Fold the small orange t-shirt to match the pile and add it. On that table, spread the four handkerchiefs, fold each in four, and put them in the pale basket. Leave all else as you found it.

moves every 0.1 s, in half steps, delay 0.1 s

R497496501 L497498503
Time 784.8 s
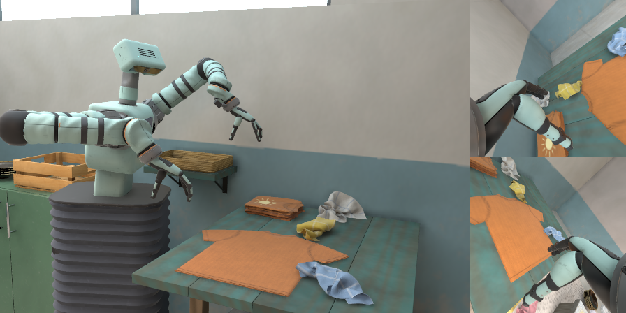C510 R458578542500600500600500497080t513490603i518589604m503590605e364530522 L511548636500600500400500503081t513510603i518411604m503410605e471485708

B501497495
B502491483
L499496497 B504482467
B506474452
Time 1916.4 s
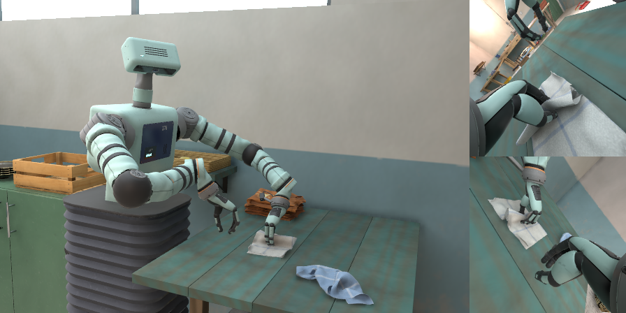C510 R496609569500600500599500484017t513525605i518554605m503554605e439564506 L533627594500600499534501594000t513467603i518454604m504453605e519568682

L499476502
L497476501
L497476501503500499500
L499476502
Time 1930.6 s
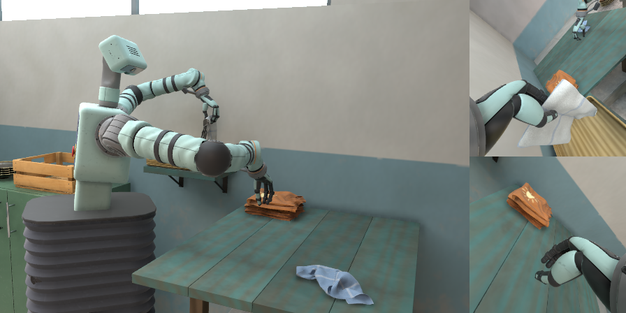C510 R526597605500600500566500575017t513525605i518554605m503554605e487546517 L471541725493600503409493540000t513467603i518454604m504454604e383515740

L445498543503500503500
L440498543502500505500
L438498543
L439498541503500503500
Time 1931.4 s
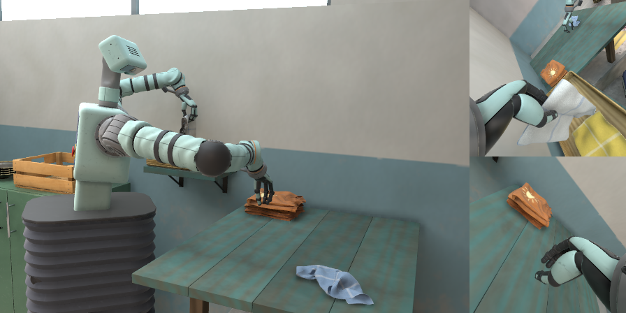C510 R526597605500600500566500575017t513525605i518554605m503554605e487546517 L444542744489599505409488540000t513467603i518454604m504454604e361511735

L445500532502500505500
L450502528
L454502525500500504500
L458502520502500505500
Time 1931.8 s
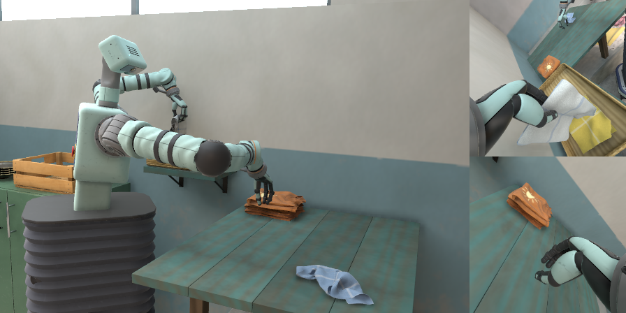C510 R526597605500600500566500575017t513525605i518554605m503554605e487546517 L433542751486599506410485540000t513467603i518454604m504454604e354509732

L464502514e485504494
L470506512501500503500e487504495
L475510510501500503500
L477516508501500503500
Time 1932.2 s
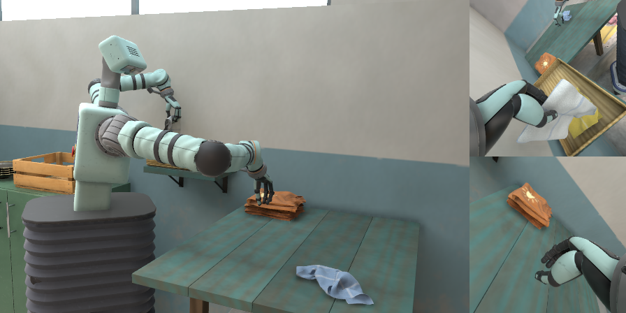C510 R526597605500600500566500575017t513525605i518554605m503554605e487546517 L426545755484598507410483540000t513467603i518454604m504454604e350509730

L478524507502500505500
L481528505
L486528503501500503500
L489524502
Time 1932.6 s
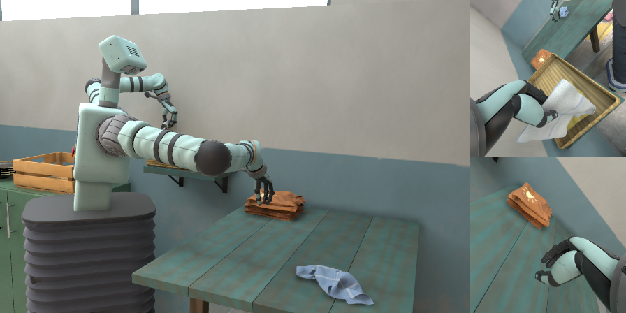C510 R526597605500600500566500575017t513525605i518554605m503554605e487546517 L422551756482598508410480540000t513467603i518454604m504454604e348509728

L492518499
L496506499
hold
hold
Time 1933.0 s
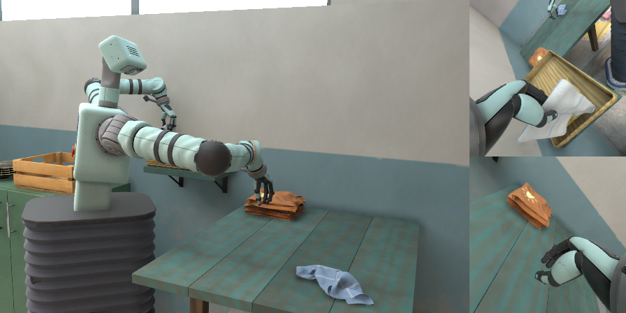C510 R526597605500600500566500575017t513525605i518554605m503554605e487546517 L421554757481598508411480540000t513467603i518454604m504454604e348509728

hold
L499498497
hold
hold
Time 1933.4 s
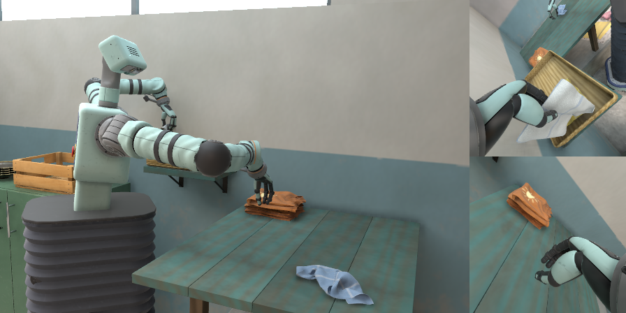C510 R526597605500600500566500575017t513525605i518554605m503554605e487546517 L422554757481598508411480540000t513467603i518454604m504454604e348509728

L498502495
L495508490
L496516488
L497520486502500501500
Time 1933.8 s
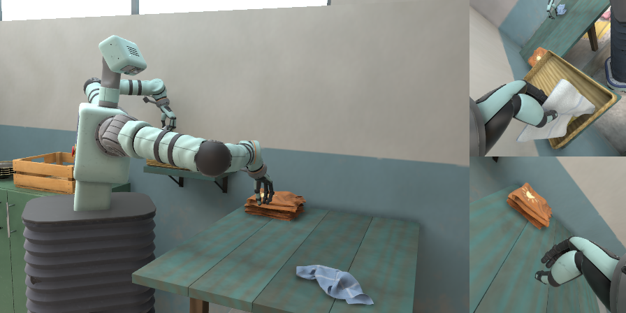C510 R526597605500600500566500575017t513525605i518554605m503554605e487546517 L421557755481598508411480540000t513467603i518454604m504454604e347508727

L501522487501500503500
L503522493502500505500
L507520492505500508500
L511518494506500511500
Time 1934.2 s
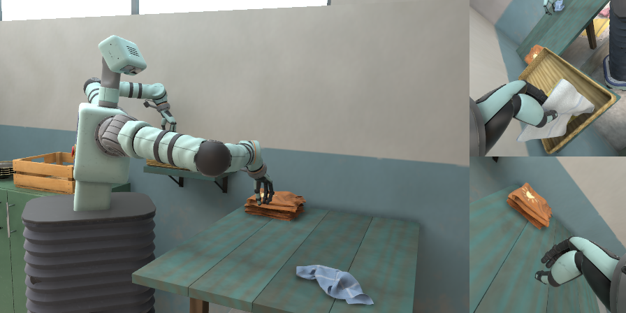C510 R526597605500600500566500575017t513525605i518554605m503554605e487546517 L422562754477597510412475539000t513467603i518454604m504454604e348509728

L514518492505500510500
L514520491505500510500
L517520489505500510500
L520518486505500510500
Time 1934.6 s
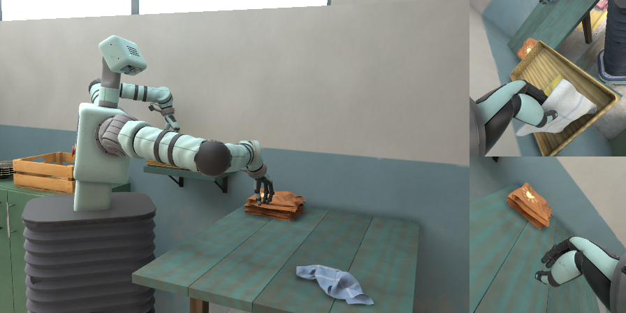C510 R526597605500600500566500575017t513525605i518554605m503554605e487546517 L426567752469594514414466538000t513467603i518454604m504454604e353510731

L523520485505500510500
L525520486505500510500
L522520487505500508500
L521520489505500508500
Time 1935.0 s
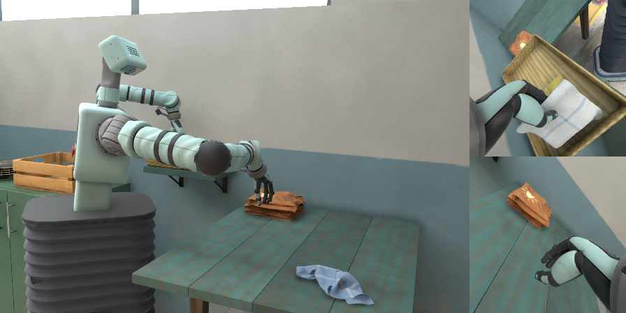C510 R526597605500600500566500575017t513525605i518554605m503554605e487546517 L431572750461591517417458537000t513467603i518454604m504454604e360512735

L520520488504500506500
L520520486502500505500
L520520486502500505500
L519520490503500503500
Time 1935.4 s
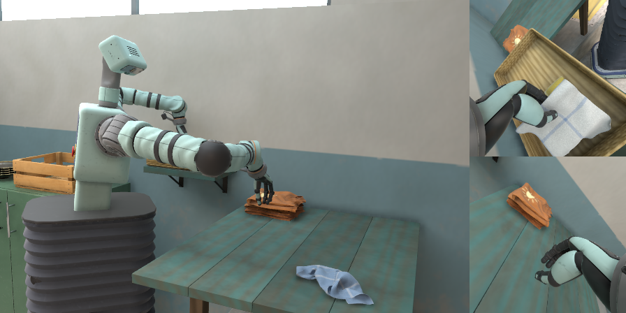C510 R526597605500600500566500575017t513525605i518554605m503554605e487546517 L436578748457588519419453536000t513467603i518454604m504454604e366515738

L517520489503500503500
L515518489503500503500
L514514491
L512512492500500500500
